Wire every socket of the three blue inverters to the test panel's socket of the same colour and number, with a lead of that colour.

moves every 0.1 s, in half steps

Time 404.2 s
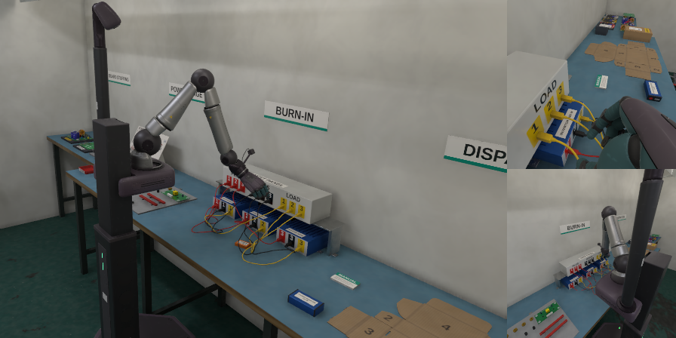C516 R520655676540585535566500424015t515526624i515568625m506543574r490540564l478539559e450532679

R394442481505492493500r500500502
R407452485505494495500
R427460488505494497500
R445470489
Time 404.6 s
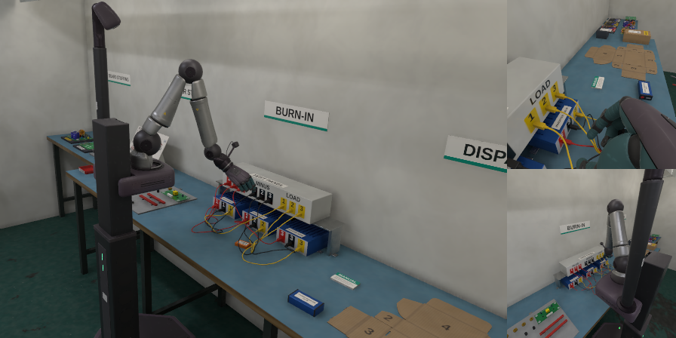C516 R505647674541583538568500427015t515526624i515568625m506543574r490540566l478539560e439523672

R467482493502498498500
hold
hold
R498498498
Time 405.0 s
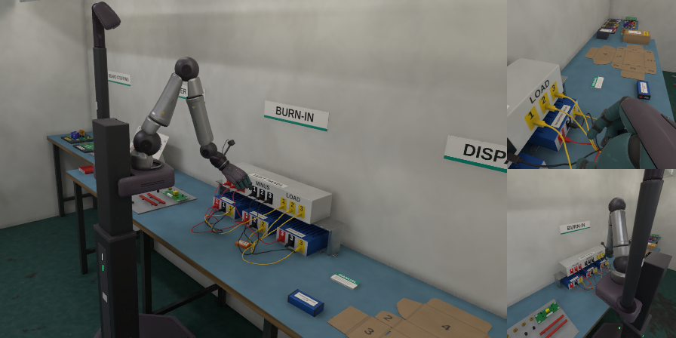C516 R502645674542582539569500427015t515526624i515568625m506543574r490540566l478539560e435521670

hold
hold
hold
hold
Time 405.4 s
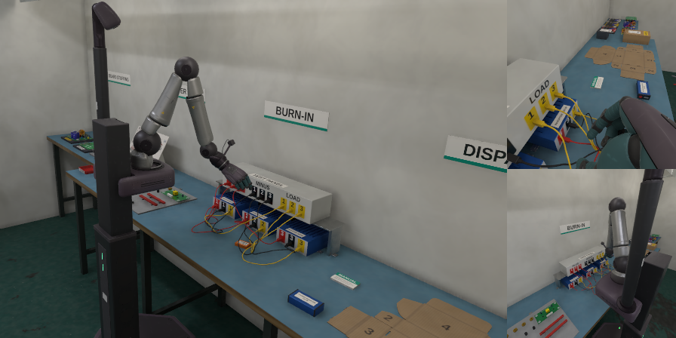C516 R502645674542582539569500427015t515526624i515568625m506543574r490540566l478539560e435520670

hold
hold
hold
hold
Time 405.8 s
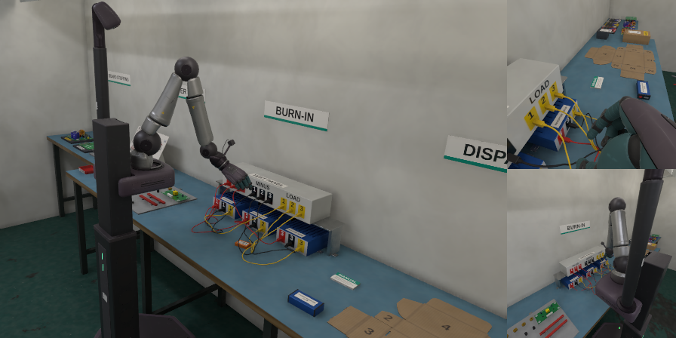C516 R502645674542582539569500427015t515526624i515568625m506543574r490540566l478539560e435520670

done
